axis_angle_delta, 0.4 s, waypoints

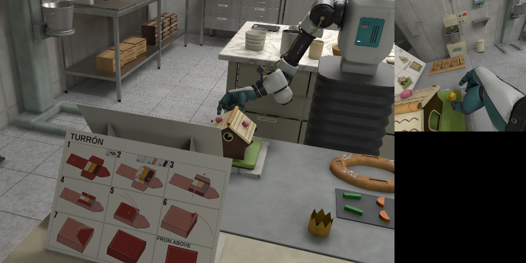R 392 -468 108, 69 -27 -67, -36 -93 -1, 27, tips 15 18 124, 15 76 125, 6 43 74, -10 40 65, -22 39 60. Base. Camera 1727 -213 730, -86 -23 -46, -29 96 5

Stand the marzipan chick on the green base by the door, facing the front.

position: -5.6 4.9 2.2; rotation: -0.06 0.72 -0.69 0.1; gripper: 5.1; thumb: 0.0 -1.6 0.0; index: 0.0 1.6 0.0; middle: 0.0 0.0 0.0; ring: 0.0 0.0 0.0; little: 0.0 0.0 0.0
base: 0.0 0.0 0.0
